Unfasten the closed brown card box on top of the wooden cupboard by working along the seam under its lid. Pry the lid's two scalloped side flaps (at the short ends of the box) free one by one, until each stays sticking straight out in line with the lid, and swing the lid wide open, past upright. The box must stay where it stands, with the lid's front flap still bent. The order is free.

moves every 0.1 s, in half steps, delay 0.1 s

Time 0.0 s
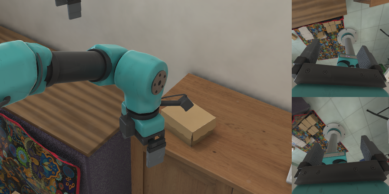C538 R502663416499600500551500414094 L446643545501600500552499414094

hold
R514500514504502501500 L520510503495498496500
R538500536510504502500 L551528507487496489500
R558504554514504503500 L576544510480496484500
R567504566518506505500 L588550510476496478500
R573506573519508505500 L595556508473494477500
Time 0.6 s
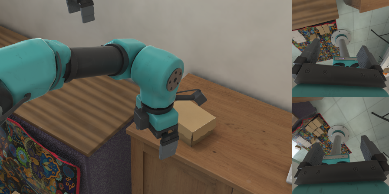C538 R511663424497600507549508413094 L458649546510599489553485417094

R572508575521508506500 L595558508471494474500
R570510576521508506500 L594560506471494474500
R569510578522508504500 L588560504471492474500
R569514578524510505500 L586562499471492474500
R566518579525510507500 L581562496471494474500
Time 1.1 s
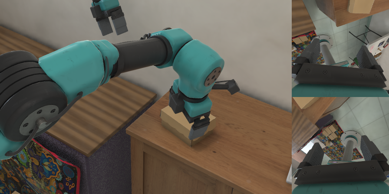C538 R531666446493596527541528413094 L483666548534587465551452429094

R564520580527510508500 L578562493471494474500
R560524583529510507500 L573562494471492474500
R556526583529512507500 L568562490471492474500
R553530586531512508500 L563564487471492474500
R544534585533512508500 L560564484471494474500
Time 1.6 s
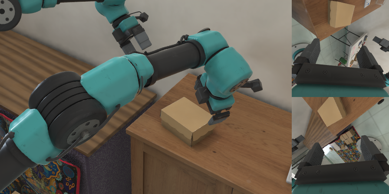C538 R547672468490585551529552420094 L503683546555565448540425448094

R538536581533514508500 L555564480469494473500
R527538575533514508500 L549566478469492473500
R518538571534512507500 L543562478471492474500
R509540566533512508500 L540564474471494474500
R498540561535514509500 L535566470471494474500
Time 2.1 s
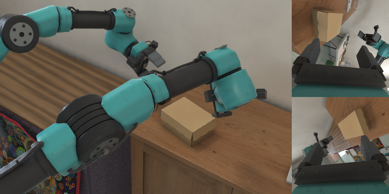C538 R555682489492565576516576437094 L517700540571534438522406473094

R490542554535514509500 L528562472473494477500
R481546550533512508500 L522556476476494480500
R476546540529512507500 L515538482484496485500
R473544531525510507500 L505516491
R480530518517506506500
